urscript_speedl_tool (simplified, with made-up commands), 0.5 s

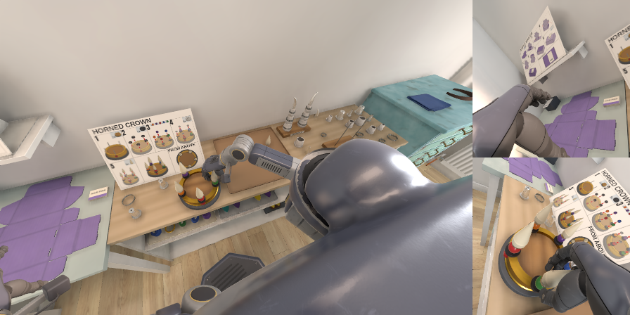R -94 588 350, 1 100 0, -97 1 23, 30, tips 15 24 124, 24 69 125, 6 70 126, -10 41 66, -22 40 59. L -485 433 22, -46 82 33, 66 57 -49, 96, tips 15 12 123, 21 -106 124, 4 -106 125, -13 -107 122, -28 -104 102. Base. Head -37 52. Camera 697, 0 78 62, 100 0 0

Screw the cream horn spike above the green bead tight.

right: speedl(in_tool([-0.002, -0.001, -0.001, 0.00, -0.02, -1.88]), a=5)
right: rq_move(172)
right: set_thumb([0.000, 0.000, 0.000])
right: set_index([0.000, 0.000, 0.000])
right: set_middle([0.000, 0.000, 0.000])
right: set_ring([0.000, 0.000, 0.000])
right: set_little([0.000, -0.001, 0.002])
left: speedl(in_tool([0.000, 0.000, 0.000, 0.00, 0.00, 0.00]), a=5)
left: rq_move(0)
left: set_thumb([0.000, 0.000, 0.000])
left: set_index([0.000, 0.000, 0.000])
left: set_middle([0.000, 0.000, 0.000])
left: set_ring([0.000, 0.000, 0.000])
left: set_little([0.000, 0.000, 0.000])
set_base([0.000, 0.000, 0.000])
set_head([0.00, 0.00])
